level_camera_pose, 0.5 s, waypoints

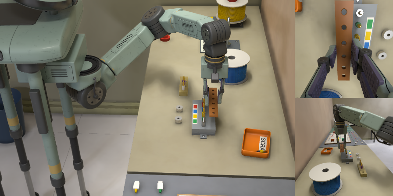R 180 905 1272, 1 100 0, -100 1 10, 27. Base. Camera 1719, -3 58 82, 100 4 0
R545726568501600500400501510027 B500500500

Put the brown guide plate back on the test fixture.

R537728569500600500400500510018
